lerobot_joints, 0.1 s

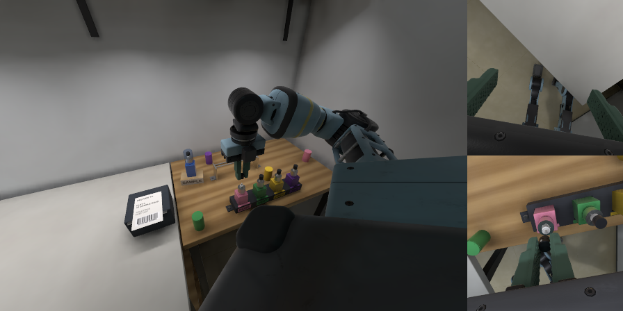R joints 94 85 -45 131 100 -104 80, 357 -391 145, 1 0 -100, -56 -83 0, 14. L joints 151 34 -90 105 118 -99 73, 442 134 272, 0 0 -100, 0 -100 0, 110. Torso joints 342. Head -57 34. Camera 183 -74 461, 45 -69 -57, -84 -54 0
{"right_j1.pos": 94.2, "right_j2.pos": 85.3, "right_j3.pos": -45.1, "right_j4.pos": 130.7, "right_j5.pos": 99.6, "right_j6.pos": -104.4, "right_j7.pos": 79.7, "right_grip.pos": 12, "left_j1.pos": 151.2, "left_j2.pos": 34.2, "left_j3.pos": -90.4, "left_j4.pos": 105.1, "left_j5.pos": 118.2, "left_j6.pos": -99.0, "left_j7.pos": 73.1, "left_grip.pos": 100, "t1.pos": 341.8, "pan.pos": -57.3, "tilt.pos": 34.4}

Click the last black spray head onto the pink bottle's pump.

{"right_j1.pos": 93.9, "right_j2.pos": 85.9, "right_j3.pos": -45.2, "right_j4.pos": 130.9, "right_j5.pos": 99.8, "right_j6.pos": -104.0, "right_j7.pos": 79.4, "right_grip.pos": 0, "left_j1.pos": 151.3, "left_j2.pos": 34.2, "left_j3.pos": -90.4, "left_j4.pos": 105.1, "left_j5.pos": 118.2, "left_j6.pos": -99.0, "left_j7.pos": 73.2, "left_grip.pos": 100, "t1.pos": 341.8, "pan.pos": -57.2, "tilt.pos": 34.5}
